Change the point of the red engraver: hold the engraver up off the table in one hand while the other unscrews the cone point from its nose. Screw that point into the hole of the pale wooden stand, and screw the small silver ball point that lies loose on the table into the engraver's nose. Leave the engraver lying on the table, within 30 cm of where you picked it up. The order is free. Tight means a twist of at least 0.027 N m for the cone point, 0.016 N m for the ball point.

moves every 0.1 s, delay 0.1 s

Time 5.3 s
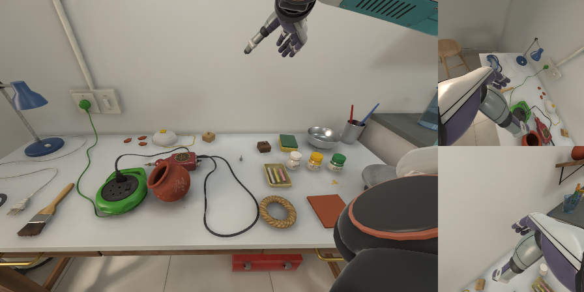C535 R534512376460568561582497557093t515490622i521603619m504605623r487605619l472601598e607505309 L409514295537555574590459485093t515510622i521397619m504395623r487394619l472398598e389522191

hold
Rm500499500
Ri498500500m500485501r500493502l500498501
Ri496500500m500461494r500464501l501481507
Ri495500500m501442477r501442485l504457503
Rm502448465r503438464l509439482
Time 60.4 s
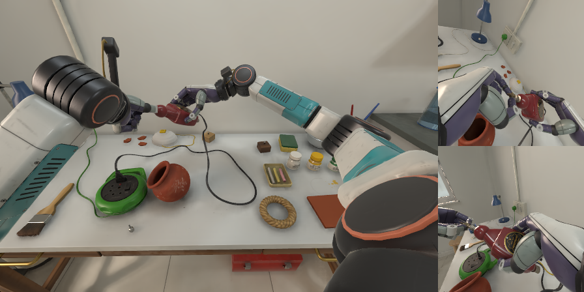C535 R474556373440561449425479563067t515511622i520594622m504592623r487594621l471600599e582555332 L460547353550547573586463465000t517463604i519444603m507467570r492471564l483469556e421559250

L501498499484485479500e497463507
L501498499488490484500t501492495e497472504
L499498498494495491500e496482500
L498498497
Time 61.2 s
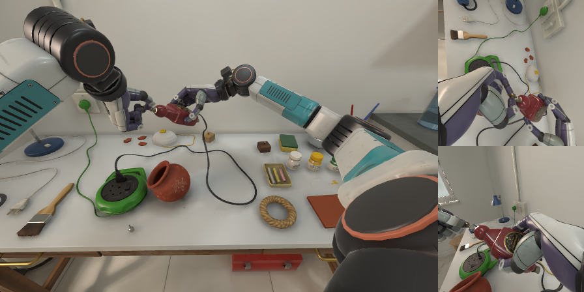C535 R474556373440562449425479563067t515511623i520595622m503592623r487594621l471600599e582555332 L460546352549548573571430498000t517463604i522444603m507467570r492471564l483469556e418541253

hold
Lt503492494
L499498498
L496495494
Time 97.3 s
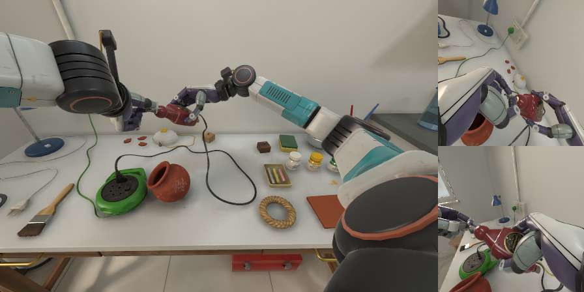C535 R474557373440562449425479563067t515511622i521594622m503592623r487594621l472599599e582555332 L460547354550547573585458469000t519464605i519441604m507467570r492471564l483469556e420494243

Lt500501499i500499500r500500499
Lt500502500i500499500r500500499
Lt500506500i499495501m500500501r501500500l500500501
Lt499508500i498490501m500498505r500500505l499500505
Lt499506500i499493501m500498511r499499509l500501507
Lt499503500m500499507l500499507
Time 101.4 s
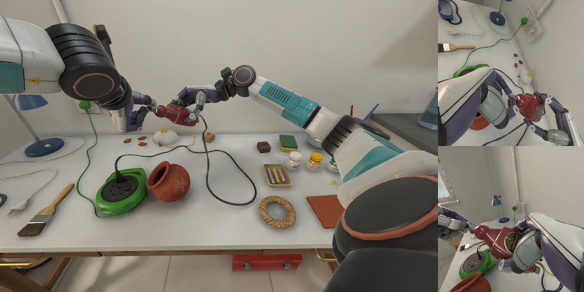C535 R474557373440561449425479563067t516511622i520594622m503592623r487594621l472599599e581555332 L460547354550547573581445480000t518464604i519443604m507468577r492471569l484470559e420494244

Rt503548482 L500499499510509514500m500501496r500501496l500500498
L499500499511510516500
L499500500511511516500t499490494i502510493m500500497r500500497l500499499
L500499500510510515500t498494496i501507496m500500497r500500497l500499499
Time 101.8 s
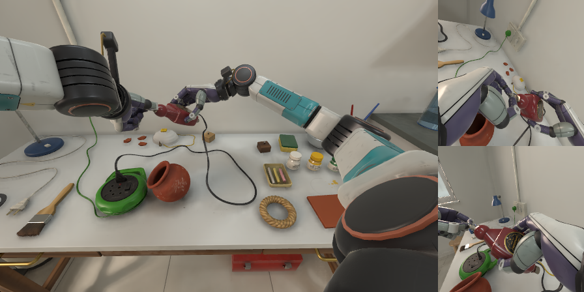C535 R474556373440561449425479563067t515511622i520594622m503592623r487594621l472599599e582555332 L460546354550548573586466463000t520464604i519443604m507468573r492472567l484470557e420493242

L500499499508507511500t498496497i501505497
L500499499505504507500m500499498r500499498e497503499
L500499499503502503500r500499498
hold
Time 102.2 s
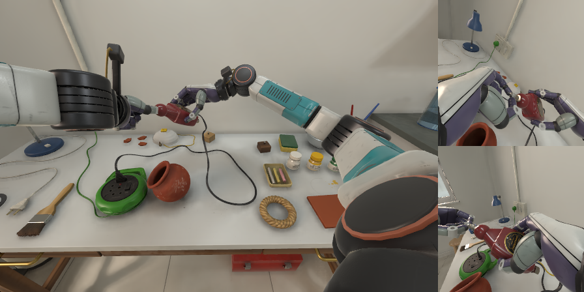C535 R474556373440561449425479563067t515511622i519594622m503592623r487594621l472599599e582555332 L460547354550548572586483452000t518463604i519443603m507468570r492472565l483469556e418495242

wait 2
Lt500498498i500503498
Lt501500500i499500500r500500501
Lt500501500i500499500r500500501
Rt502548482i501482502 Lr500500499
Lt500502500i501499500r500500499
Lt500502500i500499500
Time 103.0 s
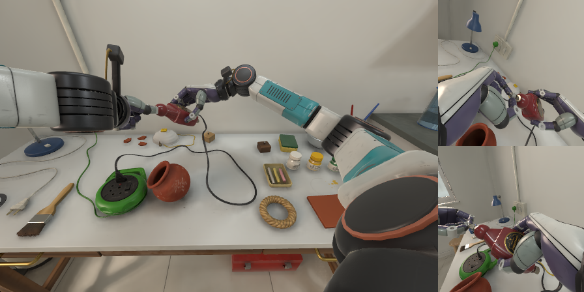C535 R474556373440561449425479563067t515511622i520594622m503592623r487594621l472599599e582555332 L460546354550547573586483452000t518464605i519442604m507467570r492471565l483469556e417495242

Lt500506500i500495501m500500501r500500501
Lt499509499i498490501m500499508r500500504l499500502
Lt499509501m500498509r499498509l499500508
Lt499503500i498495501m500498509l500501510
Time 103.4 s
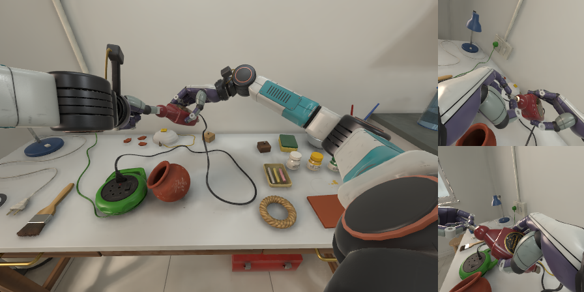C535 R474556373440561449425479563067t514511622i520594622m503592623r487594621l472599599e582555332 L460546354550547573586483452003t518470604i519437605m507467572r493472566l483469556e417495242

Lm499497508r499498508l500499510
Lt500498499m499499503r500499503l500499504
L500500499498498498500m499499503r500499503l500499503
L500500499495495494500m500499503l500499502
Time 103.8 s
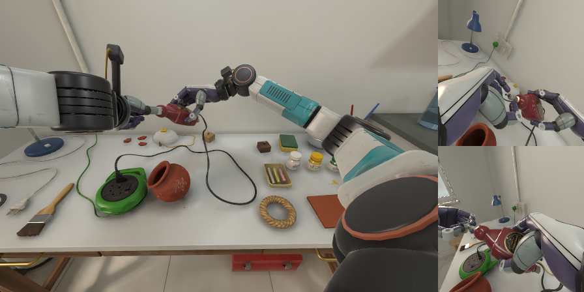C535 R474556373440562449425479563067t514511622i520594622m503592623r487594621l472599599e582555332 L460546354550547573586483452010t517473604i517432606m506465582r492469576l483469567e417495242

L501498500492492488500e508491502
L501498499488489483500l500499502
L501499498487489483500m500500502l500499502
L502499499490491486500m500500502
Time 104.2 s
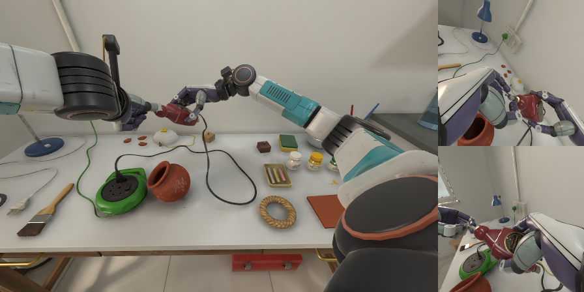C535 R474556373440562449425479563067t514511622i520594622m503592623r487594621l472599599e582555332 L460546354549547573586463465010t517473604i517432606m506464585r492469578l483468569e420492243

L501499499494494491500
hold
Ll500500501
L500499500500500500500
